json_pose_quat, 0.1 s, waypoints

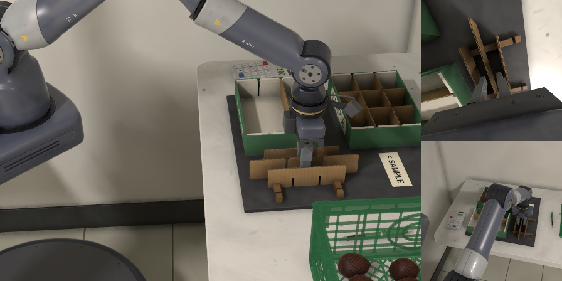R 417 -484 789, 0 1 -100, -64 -77 -1, 24. Camera -468 -1176 1659, 54 59 -59, 72 -69 -2
{"arm": {"position": [0.417, -0.484, 0.789], "rotation": [0.004, -0.941, 0.339, 0.003], "gripper": 0.024}}

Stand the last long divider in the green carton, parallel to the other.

{"arm": {"position": [0.417, -0.484, 0.785], "rotation": [0.003, -0.941, 0.337, 0.002]}}
